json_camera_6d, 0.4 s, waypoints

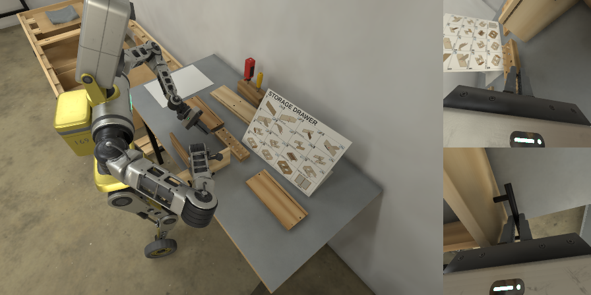R -88 140 1074, 0 60 80, 55 67 -50, 11. L -70 -78 1200, 74 66 7, -57 58 58, 6. Base. Camera 1001, 0 -60 -80
{"right": {"position": [-0.088, 0.140, 1.074], "rotation": [0.834, -0.440, 0.332, 0.552, 0.668, -0.500], "gripper": 0.011}, "left": {"position": [-0.070, -0.078, 1.200], "rotation": [-0.342, 0.473, -0.812, -0.574, 0.578, 0.579], "gripper": 0.006}, "base": [0.000, 0.000, 0.000]}

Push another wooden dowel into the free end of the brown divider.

{"right": {"position": [-0.088, 0.140, 1.074], "rotation": [0.834, -0.441, 0.332, 0.552, 0.668, -0.500], "gripper": 0.000}, "left": {"position": [-0.120, -0.088, 1.221], "rotation": [-0.592, 0.709, -0.383, -0.263, 0.279, 0.924], "gripper": 0.000}, "base": [0.000, 0.000, 0.000]}
